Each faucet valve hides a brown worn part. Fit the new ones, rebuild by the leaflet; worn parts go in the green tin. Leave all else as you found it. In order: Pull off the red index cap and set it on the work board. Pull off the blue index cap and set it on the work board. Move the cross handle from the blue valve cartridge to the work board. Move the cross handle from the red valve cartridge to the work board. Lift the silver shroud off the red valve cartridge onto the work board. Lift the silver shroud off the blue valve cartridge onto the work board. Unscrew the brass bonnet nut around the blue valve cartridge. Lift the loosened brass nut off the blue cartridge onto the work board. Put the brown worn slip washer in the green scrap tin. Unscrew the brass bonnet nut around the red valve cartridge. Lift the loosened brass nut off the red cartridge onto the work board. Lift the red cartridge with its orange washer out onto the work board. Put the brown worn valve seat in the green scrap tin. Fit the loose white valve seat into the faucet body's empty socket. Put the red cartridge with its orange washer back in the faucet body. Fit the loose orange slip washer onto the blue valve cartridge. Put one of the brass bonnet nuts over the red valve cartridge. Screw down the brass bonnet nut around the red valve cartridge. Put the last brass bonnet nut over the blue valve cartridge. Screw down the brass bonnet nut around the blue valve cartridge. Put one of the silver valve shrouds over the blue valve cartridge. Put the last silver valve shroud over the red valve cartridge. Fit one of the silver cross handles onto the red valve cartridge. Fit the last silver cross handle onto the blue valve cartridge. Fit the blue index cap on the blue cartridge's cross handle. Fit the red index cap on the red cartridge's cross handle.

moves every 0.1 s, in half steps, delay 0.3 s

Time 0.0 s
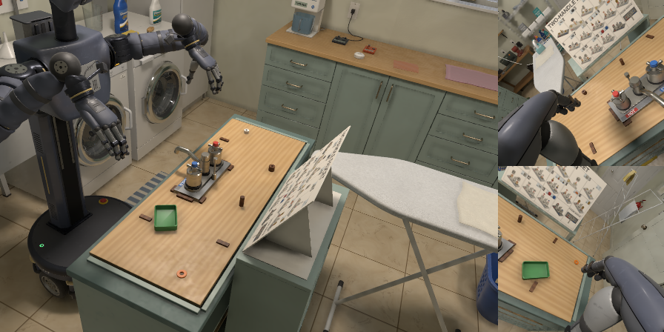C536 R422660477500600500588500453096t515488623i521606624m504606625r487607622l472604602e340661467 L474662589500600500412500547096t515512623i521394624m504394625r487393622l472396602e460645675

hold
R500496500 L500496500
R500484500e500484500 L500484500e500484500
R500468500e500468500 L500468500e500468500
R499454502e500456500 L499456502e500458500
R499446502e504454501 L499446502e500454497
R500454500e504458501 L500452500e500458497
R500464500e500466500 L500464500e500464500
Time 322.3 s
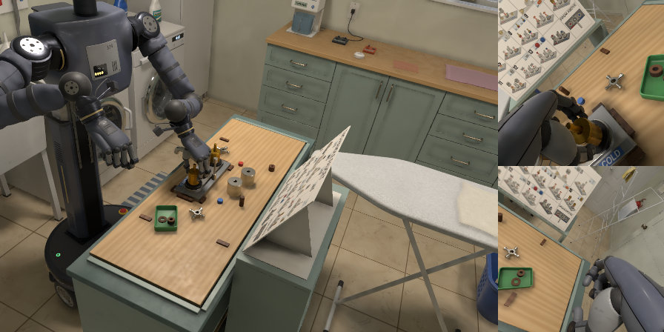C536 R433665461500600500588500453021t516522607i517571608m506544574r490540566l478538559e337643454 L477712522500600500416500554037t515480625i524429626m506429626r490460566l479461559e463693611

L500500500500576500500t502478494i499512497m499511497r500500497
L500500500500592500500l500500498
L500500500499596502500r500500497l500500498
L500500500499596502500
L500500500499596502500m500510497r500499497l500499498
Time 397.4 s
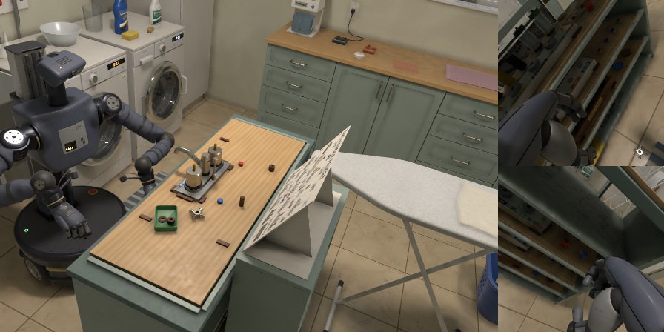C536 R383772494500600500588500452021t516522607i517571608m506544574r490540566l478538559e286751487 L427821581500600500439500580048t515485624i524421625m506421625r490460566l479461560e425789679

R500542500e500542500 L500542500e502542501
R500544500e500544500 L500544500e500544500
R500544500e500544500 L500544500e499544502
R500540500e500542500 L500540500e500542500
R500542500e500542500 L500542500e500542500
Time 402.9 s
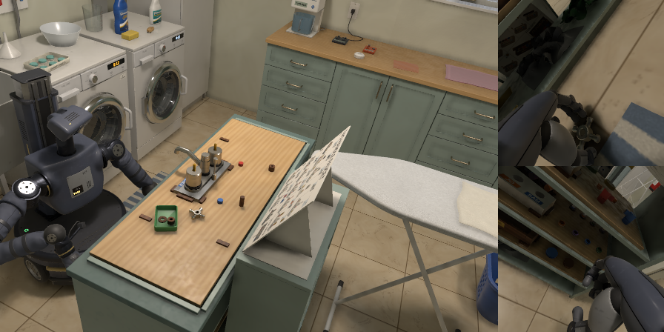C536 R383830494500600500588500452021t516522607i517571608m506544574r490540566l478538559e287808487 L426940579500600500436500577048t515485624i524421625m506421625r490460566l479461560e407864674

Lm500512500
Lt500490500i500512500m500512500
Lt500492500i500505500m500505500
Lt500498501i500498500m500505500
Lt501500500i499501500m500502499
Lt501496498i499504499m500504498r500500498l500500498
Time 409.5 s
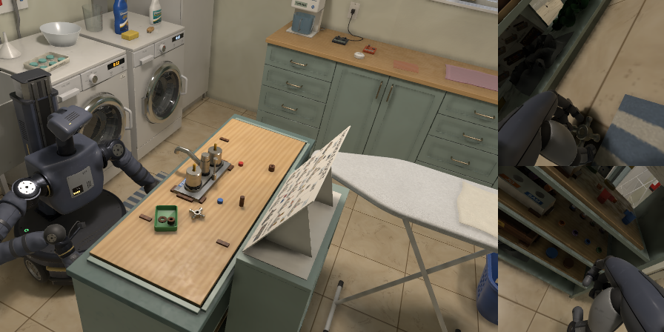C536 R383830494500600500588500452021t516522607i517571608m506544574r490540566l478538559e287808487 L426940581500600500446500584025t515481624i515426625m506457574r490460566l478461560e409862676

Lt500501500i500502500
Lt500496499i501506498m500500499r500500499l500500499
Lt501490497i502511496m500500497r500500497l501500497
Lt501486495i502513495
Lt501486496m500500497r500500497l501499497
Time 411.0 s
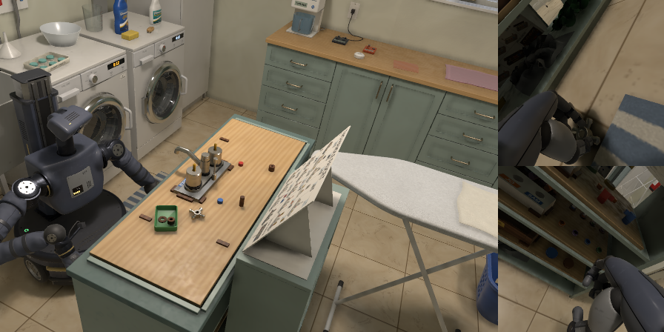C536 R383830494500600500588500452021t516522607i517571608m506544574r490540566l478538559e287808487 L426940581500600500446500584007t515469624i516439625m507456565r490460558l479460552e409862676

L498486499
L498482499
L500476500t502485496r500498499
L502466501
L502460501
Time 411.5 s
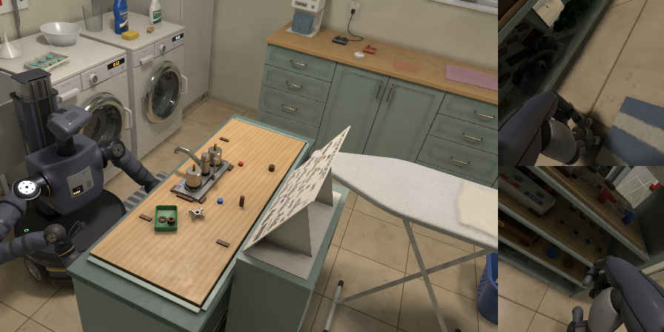C536 R383830493500600500588500452021t516522607i517571608m506544574r490540566l478538559e287808487 L426937581500600500446500584007t515469624i516439625m507455562r490458556l478458551e410861677

L500472500i502515495
hold
L500498500
hold
L500498500
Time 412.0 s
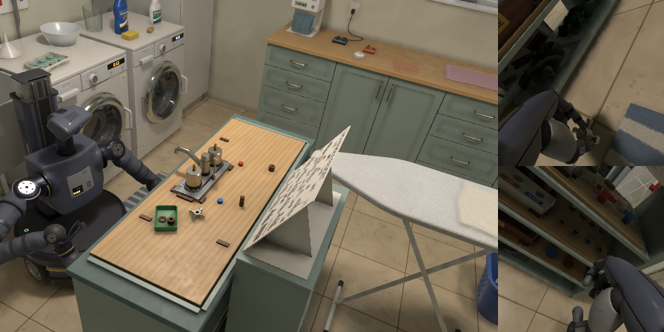C536 R383830493500600500588500452021t516522607i517571608m506544574r490540566l478538559e287808487 L426930581500600500446500584007t516469624i516439625m507455562r490457556l478458551e412859679

L500490500t502487496i502514495e507494501
L500478500i502513496e512490504
L501460498t502488496i502512496e514488505
L500448500t501488496e515486509
L500434500e518480509
L500428500e521478509
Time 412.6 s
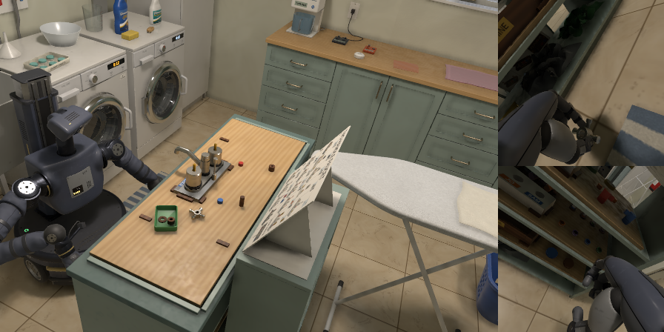C536 R383830493500600500588500452021t516522607i517571608m506544574r490540566l478538559e287808487 L426927581500600500446500584007t516469624i516439625m507455562r490457556l478458551e413858680

L498424499i502511496e521478506
L500424500t501489497e522478504
L500424500e522478502
L502424501e521478499
L500424500e521478499
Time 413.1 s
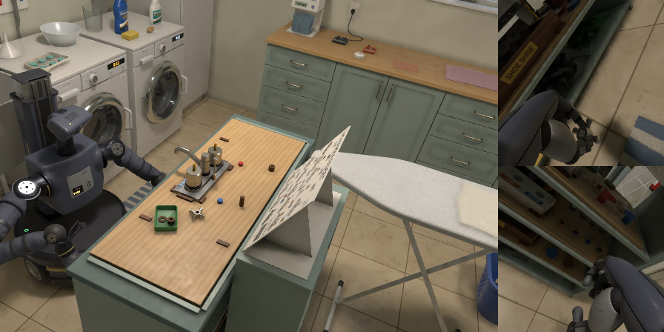C536 R383830494500600500588500452021t516522607i517571608m506544574r490540566l478538559e287808487 L426909581500600500446500584007t516469624i516439625m507455562r490457556l478458551e418853682

L500424500e522478494
L500424500e522478492
L500428500e520478490
L500438500e517480491
L500452500e515484491
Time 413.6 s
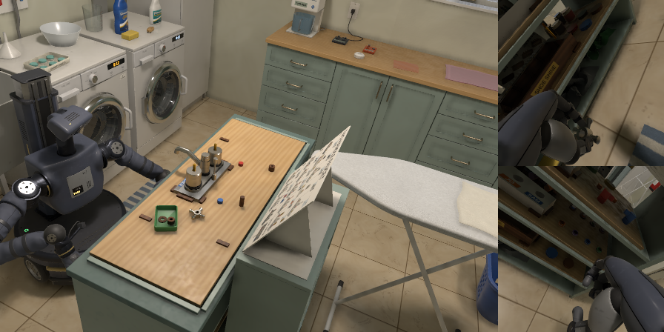C536 R383830494500600500588500452021t516522607i517571608m506544574r490540566l478538559e287808487 L426887581500600500446500584007t516469624i516439625m507455562r490457556l478458551e424846682

L500472500e508490493
Le502496497
hold
hold
R500498500 L498498499
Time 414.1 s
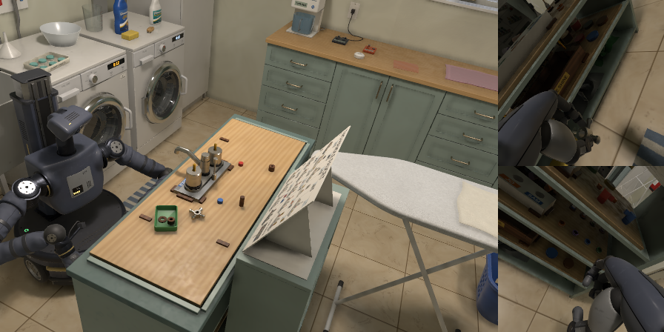C536 R383829493500600500588500452021t516522607i517571608m506544574r490540566l478538559e287808487 L426876581500600500446500584007t516469624i516439625m507455562r490457556l478458551e427843680

R500492500e500494500 L500492500e501494498
R500484500e500486500 L500484500e500484500
R500476500e500476500 L500476500e500476500
R500470500e500468500 L500470500e500470500
R500464500e500464500 L500464500e500464500
R500456500e500460500 L500456500e501458498
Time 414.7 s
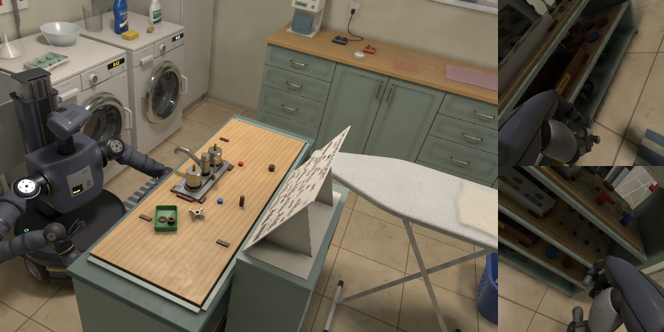C536 R383826493500600500588500452021t516522607i517571608m506544574r490540566l478538559e287805487 L426873581500600500446500584007t516469624i516439625m507455562r490457556l478458551e427840680

R500450500e503456500 L500450500e502456497
R500452500e503458500 L500452500e501456498
R500456500e500458500 L500454500e501456498
R500458500e500458500 L500458500e500458500
R500458500e500458500 L500458500e500458500
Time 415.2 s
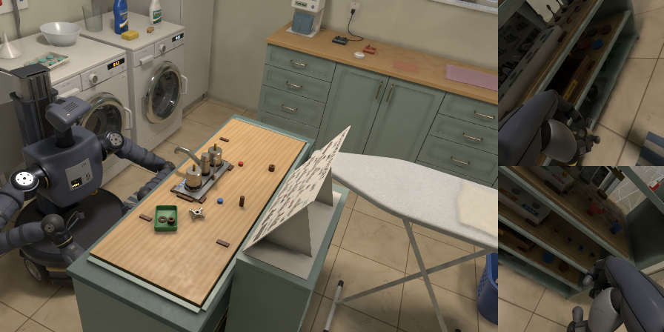C536 R383815493500600500588500452021t516522607i517571608m506544574r490540566l478538559e287795487 L426862581500600500446500584007t516469624i516439625m507455562r490457556l478458551e428829680

R500458500e500458500 L500458500e500458500
R500458500e500458500 L500456500e500458500
R500456500e500458500 L500456500e500458500
R499458502e500458500 L500458500e500458500
R499460502e500458500 L500460500e500458500
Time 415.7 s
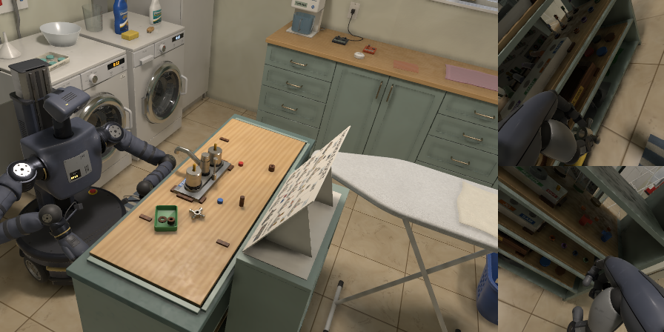C536 R383803493500600500588500452021t516522607i517571608m506544574r490540566l478538559e287783487 L426850581500600500446500584007t516469624i516439625m507455562r490457556l478458551e428818680

R500458500e500458500 L500458500e500458500
R500458500e500458500 L500458500e500458500
R500458500e500458500 L500458500e500458500
R500458500e500458500 L500456500e500458500
R500458500e500458500 L500456500e500458500
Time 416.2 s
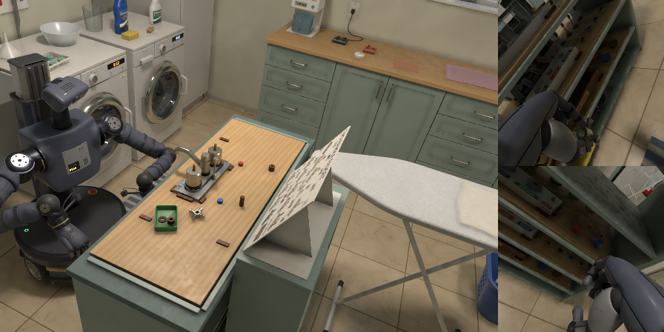C536 R383793493500600500588500452021t516522607i517571608m506544574r490540566l478538559e287774487 L426840581500600500446500584007t516469624i516439625m507455562r490457556l478458551e428809680

R500458500e500458500 L500460500e500458500
R500456500e500458500 L500458500e500458500
R500458500e500458500 L500458500e500458500
R500456500e500458500 L500456500e500458500
R500460500e500458500 L500458500e500458500
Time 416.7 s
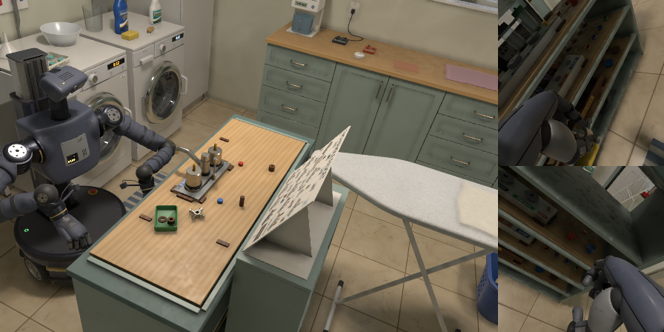C536 R383781493500600500588500452021t516522607i517571608m506544574r490540566l478538559e287761487 L426828581500600500446500584007t516469624i516439625m507455562r490457556l478458551e428796680

R500458500e500458500 L500458500e500458500
R499458502e500458500 L499458502e500458500
R500456500e500458500 L500456500e500458500
R500458500e500458500 L500458500e500458500
R500458500e500458500 L500458500e500458500
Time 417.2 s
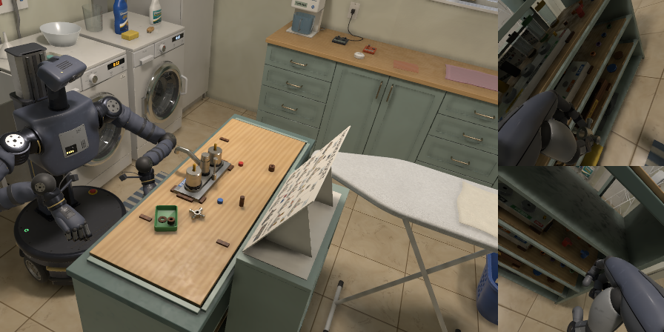C536 R383771493500600500588500452021t516522607i517571608m506544574r490540566l478538559e287752487 L426818581500600500446500584007t516469624i516439625m507455562r490457556l478458551e428787680

R500458500e500458500 L500458500e500458500
R500458500e500458500 L500458500e500458500
R500460500e500458500 L500458500e500458500
R500460500e500458500 L500458500e500458500
R500460500e499458502 L500460500e500458500
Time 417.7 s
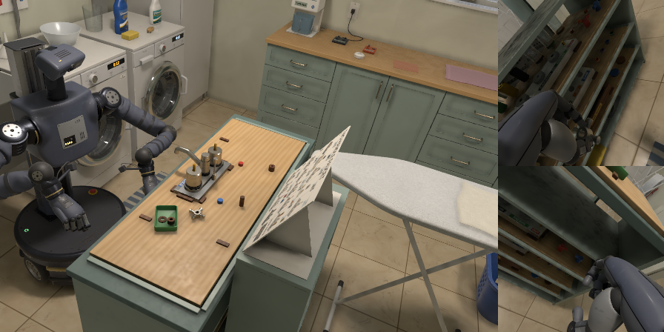C536 R383758493500600500588500452021t516522607i517571608m506544574r490540566l478538559e287738487 L426806581500600500446500584007t516469624i516439625m507455562r490457556l478458551e428773680

R499464502e497460500 L500464500e499460502
R499470502e496462502 L499470502e496462502
R500478500e497472500 L499478502e498472503
R500486500e500484500 L500486500e500484500
R500494500
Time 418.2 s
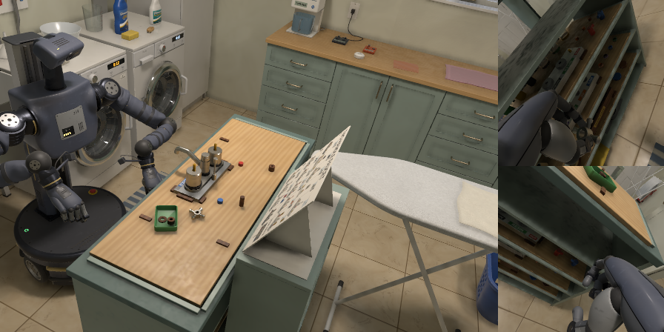C536 R383750494500600500588500452021t516522607i517571608m506544574r490540566l478538559e287730487 L426796581500600500446500584007t516469624i516439625m507455562r490457556l478458551e428764680

hold
hold
R500496500 L500496500
R500492500e500492500 L500490500e500492500
R500484500e500484500 L500482500e500484500
R500476500e500476500 L500476500e500476500
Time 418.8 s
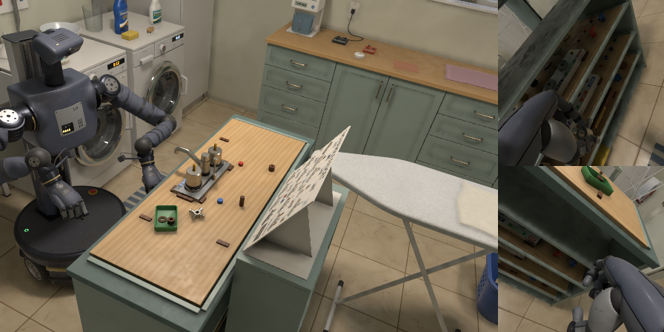C536 R383747494500600500588500452021t516522607i517571608m506544574r490540566l478538559e287726487 L426794581500600500446500584007t516469624i516439625m507455562r490457556l478458551e428760680

R500468500e500470500 L499470502e500470500
R500462500e500462500 L500462500e500464500
R499456502e500458500 L500454500e501458498
R499450502e503456500 L500448500e501456498
R500448500e503456500 L500448500e501454498
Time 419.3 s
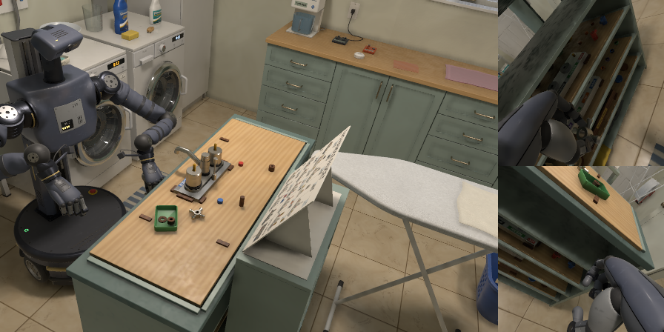C536 R383741493500600500588500452021t516522607i517571608m506544574r490540566l478538559e287719487 L426788581500600500446500584007t516469624i516439625m507455562r490457556l478458551e428754680

R500452500e501456498 L500452500e501454498
R500456500e500456500 L500458500e500456500
R500456500e500456500 L499456502e500456500
R500454500e500456500 L499454502e500456500
R500456500e500456500 L500454500e501456498
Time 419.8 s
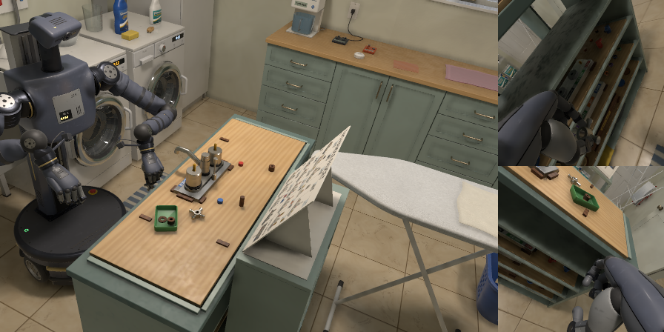C536 R383730494500600500588500452021t516522607i517571608m506544574r490540566l478538559e287710487 L426776581500600500446500584007t516469624i516439625m507455562r490457556l478458551e428744680

R500458500e500458500 L500458500e500458500
R500460500e499460502 L500462500e500458500
R500458500e500458500 L500458500e500458500
R500458500e500458500 L500456500e500458500
R500456500e500458500 L500454500e501458498
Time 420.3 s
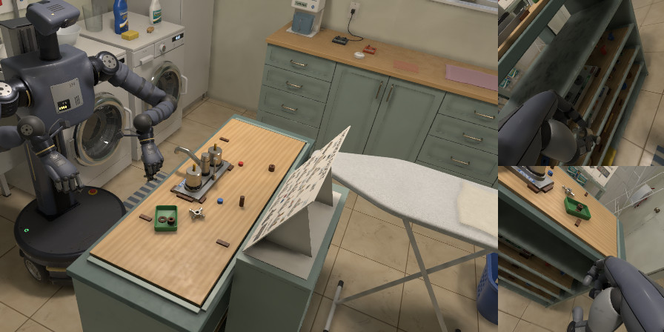C536 R383718493500600500588500452021t516522607i517571608m506544574r490540566l478538559e287698487 L426765581500600500446500584007t516469624i516439625m507455562r490457556l478458551e428733680

R500460500e500460500 L500460500e500460500
R499458502e500460500 L500458500e500460500
R499458502e500460500 L500460500e500458500
R500458500e500458500 L500458500e500458500
R500462500e499458502 L500460500e500458500
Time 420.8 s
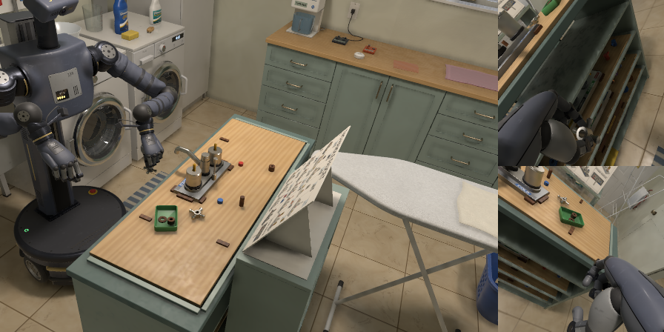C536 R383706493500600500588500452021t516522607i517571608m506544574r490540566l478538559e287685487 L426753581500600500446500584007t516469624i516439625m507455562r490457556l478458551e428719680

R500458500e500458500 L500458500e500458500
R500458500e500458500 L500458500e500458500
R500456500e500458500 L499456502e500458500
R500456500e500458500 L499456502e500458500
R500458500e499458502 L500460500e500458500
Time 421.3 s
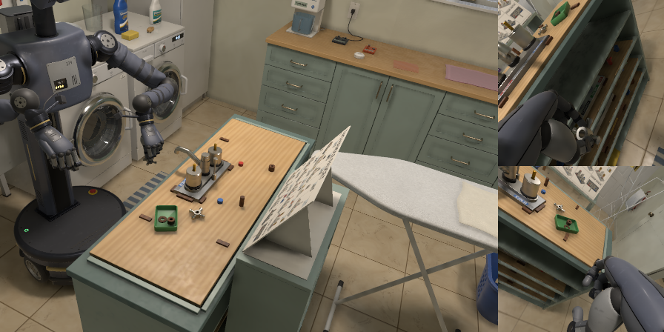C536 R383695494500600500588500452021t516522607i517571608m506544574r490540566l478538559e287674487 L426742581500600500446500584007t516469624i516439625m507455562r490457556l478458551e428708680

R500458500e500458500 L500458500e500458500
R499458502e500458500 L500456500e500458500
R499456502e500458500 L500456500e501458498
R500460500e500460500 L500460500e500460500
R500462500e499460502 L500462500e500460500
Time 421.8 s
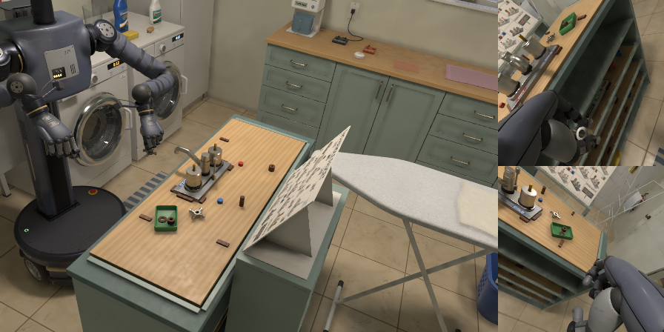C536 R383684493500600500588500452021t516522607i517571608m506544574r490540566l478538559e287662487 L426731581500600500446500584007t516469624i516439625m507455562r490457556l478458551e428697680

R500462500e499458502 L500460500t502488497i501510497e500460500
R500460500e500460500 L500458500e500460500
R500458500e500460500 L500458500e500460500
R500462500e497460500 L499462502e499460502
R500470500e494462501 L499470502e496462502
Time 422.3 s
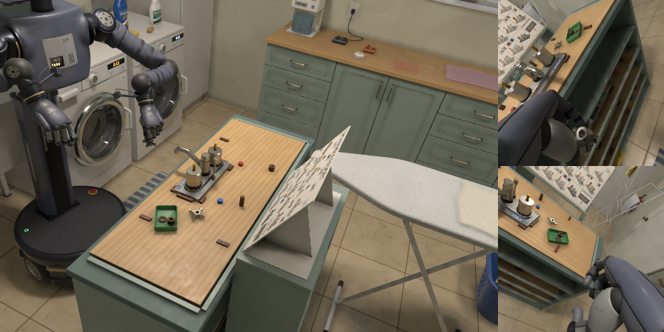C536 R383674494500600500588500452021t516522607i517571608m506544574r490540566l478538559e287654487 L426721581500600500446500584007t516469624i516439625m507455562r490457556l478458551e428688680

R499478502e496472502 L500478500e497472500
R499486502e497484500 L500486500e500484500
Le500494500
hold
Lt500489497i501511497
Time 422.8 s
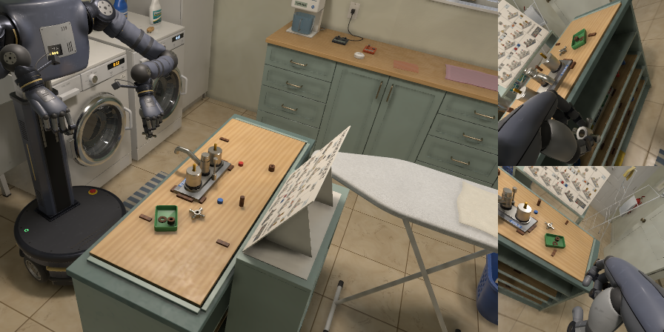C536 R383665494500600500588500452021t516522607i517571608m506544574r490540566l478538559e287643487 L426712581500600500446500584007t517469624i516438625m507455562r490457556l478458551e427678680

hold
hold
L498476499
L500452500
L500428500
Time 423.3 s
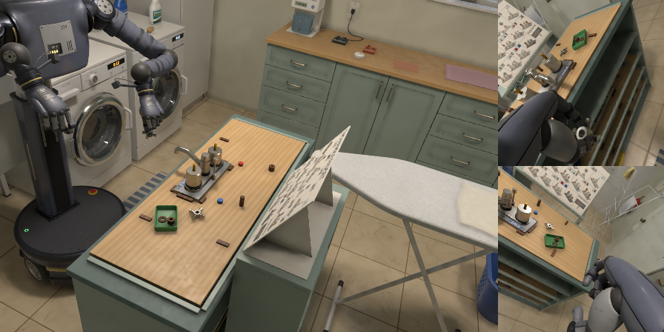C536 R383665494500600500588500452021t516522607i517571608m506544574r490540566l478538559e287643487 L426712581500600500446500584007t517469624i515438625m507455562r490457556l478458551e427678680

L500416500
L498418499
L500434500
L499462502
hold
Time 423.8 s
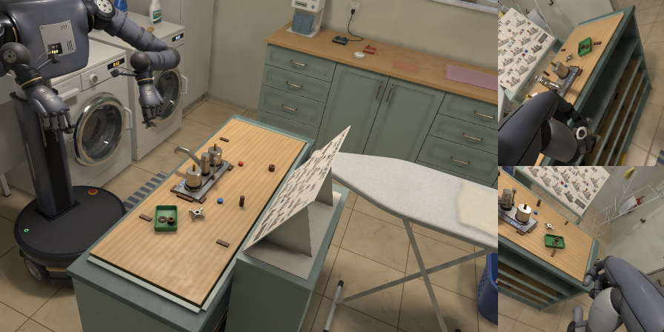C536 R383665494500600500588500452021t516522607i517571608m506544574r490540566l478538559e287643487 L426698581500600500446500584007t517469624i515438625m507455562r490457556l478458551e431674677

R500498500 L500498500
hold
Lt499489497i502512496
hold
B503500500
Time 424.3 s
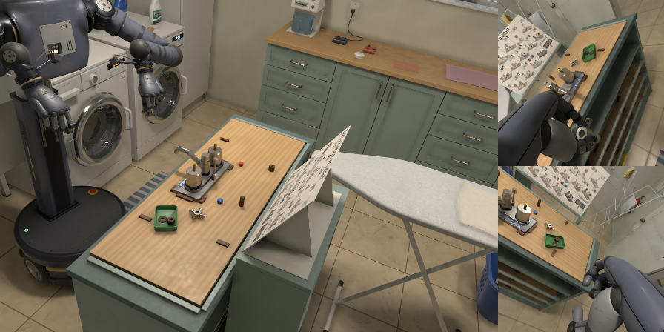C536 R383664494500600500588500452021t516522607i517571608m506544574r490540566l478538559e287643487 L426689581500600500446500584007t517469624i515438625m507455562r490457556l478458551e434671674

B513500500
B526500500
B539500500
B550500500
B558500500
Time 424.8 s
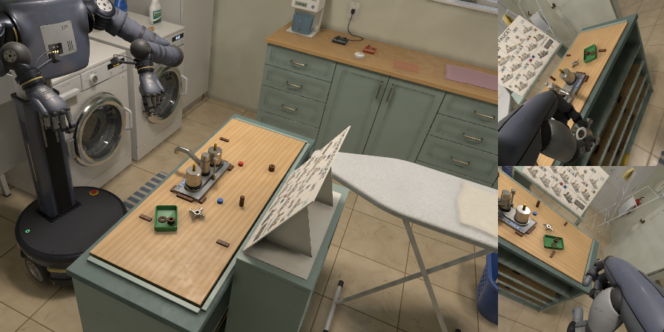C536 R386664491501600500588499452021t516522607i517571608m506544574r490540566l478538559e291643484 L429689579501600500446501584007t515469624i515439625m507455562r490457556l478458551e438671671

B563500500
B563500500
B561500500
B555500500
B546500500
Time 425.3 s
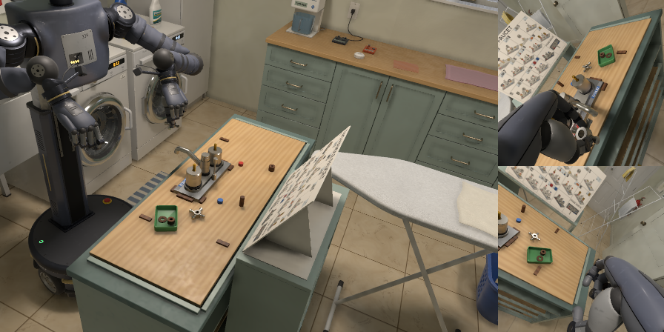C536 R413665474500600500588500452021t516522607i517571608m506544574r490540566l478538559e316643468 L456689561500600500446500584007t515469624i515439625m507455562r490457556l478458551e463671655

B534500500
B521500500
hold
hold
hold
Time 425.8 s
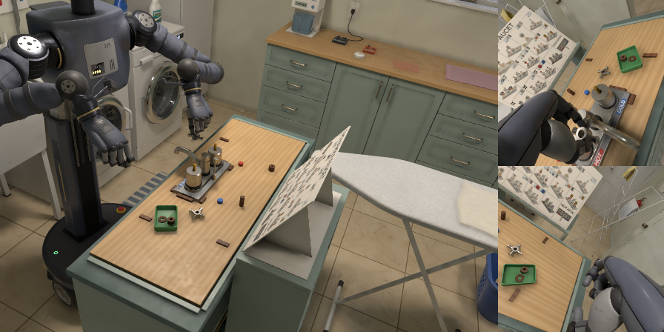C536 R431665461500600501588501453021t516522607i517571608m506544574r490540566l478538559e335643456 L475690549499600500446499584007t515469624i515439625m507455562r490457556l478458551e481671643

hold
Lt502489496
hold
hold
hold
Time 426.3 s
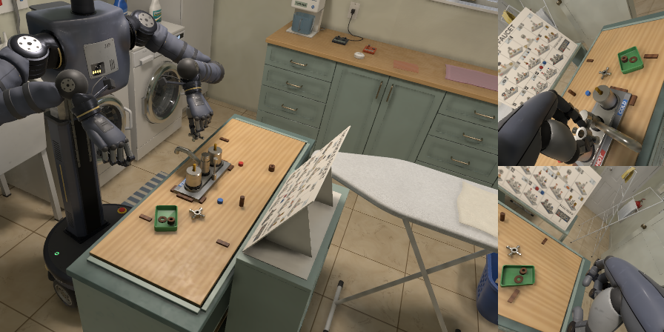C536 R431664462500600500588500452021t516522607i517571608m506544574r490540566l478538559e335643456 L474689549500600500446500584007t515469624i515439625m507455562r490457556l478458551e481671643

Rt501500500i500501501
Rt501498505i500505507m500500507
Rt502487515i501517516m499505526
Rt500475517i503527515m499530545
Rt500471510i506524508m498552541
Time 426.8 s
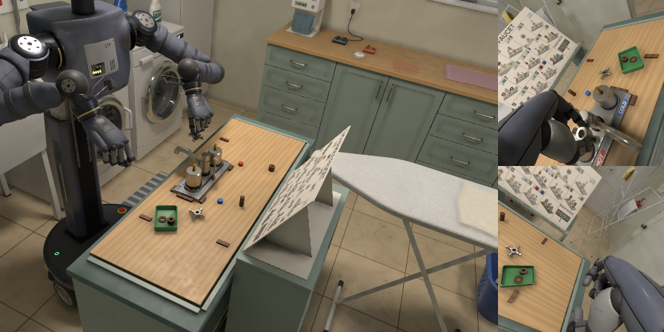C536 R431664462500600500588500452022t517521608i517573610m506543575r490540566l478538559e335643456 L474689549500600500446500584007t516469623i515439625m507455562r490457556l478458551e481671643

Rt499479502m501555524
Rt498490498i504506499m503533505
Rt498496499i502504499m502516500
hold
hold
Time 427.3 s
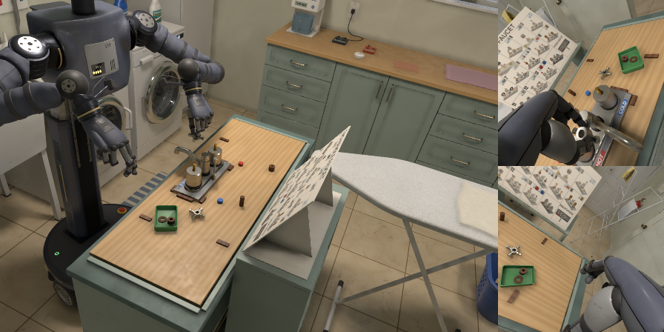C536 R431664462500600500588500452095t517490624i522602625m505597626r490540566l478538559e335643456 L474689549500600500446500584007t516469623i515439625m507455562r490457556l478458551e481671643

hold
R506502505508506506500t500507502i500490502m500494500 L502498494496500502500
R515506509515512509500t500512502i500484502m500488500 L503494487491502505500
R523508510520514510500t500511501i500485501m500488500 L505494484488502506500
R523508510521514512500t500511500i500490500m500488500 L507494485488502506500
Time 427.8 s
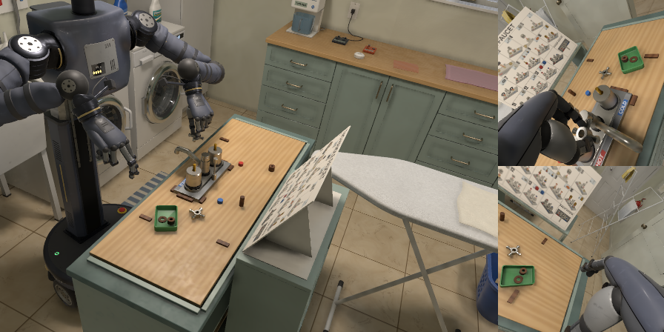C536 R431665462499600502587502451096t515489623i523604625m506605625r490540566l478538559e336643456 L474689549500600499446501584007t516469623i515439625m507455562r490457556l478458551e481671643

R521506512523516513500t500509499i500490499m500488500 L505494484487502507500
R520508513524516511500t500510500i500490500m500488500 L503494482487502507500
R520508513524516511500t500511500i500496500m500490500 L503494482487502507500
R521510512525518510500t500504500i500496500m500495500 L503494480487504507500
R521510512527518508500t500503500m500497500 L505494481485504509500
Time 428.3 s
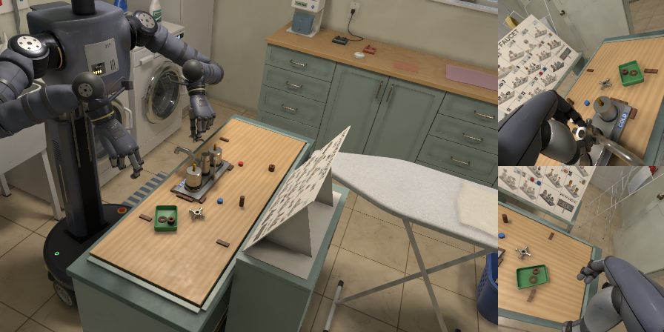C536 R436667466490597523579522442061t515507624i523582625m506584625r490540566l478538559e348646455 L475688544493599488447507585007t516469623i515439625m507455562r490457556l478458551e480672644

R521510512527518508500t500498500i501500500m500499500 L505494481485502509500
R522510514527518508500t500504500i500499500m500497500r500501499 L505494481484502508500
R522510514529518508500t500503500m500499500r500501500 L504492478484504508500
R522512514531518506500t500504500i500497500m500498500 L506492479485504509500
R523512513529520505500t500501500i500499500m500501500 L506494479485502509500
